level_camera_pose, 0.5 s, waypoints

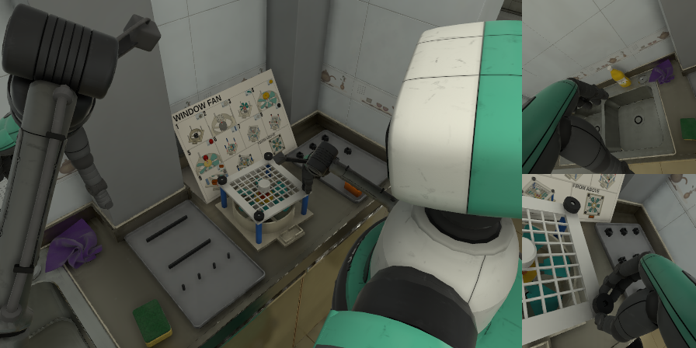R 139 809 813, -1 100 0, 8 0 100, 21, tips 14 27 124, 24 64 125, 6 62 125, -10 42 57, -22 41 51. L -229 332 338, 0 100 0, 87 0 -49, 96, tips 15 12 123, 21 -106 124, 4 -106 125, -13 -107 122, -28 -104 102. Base. Camera 1719, 0 69 73, 100 -1 0
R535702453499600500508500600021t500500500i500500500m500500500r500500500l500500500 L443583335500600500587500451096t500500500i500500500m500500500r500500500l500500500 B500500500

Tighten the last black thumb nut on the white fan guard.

R534702454499600501474499596028t502496500i500504500m500503500r501499501
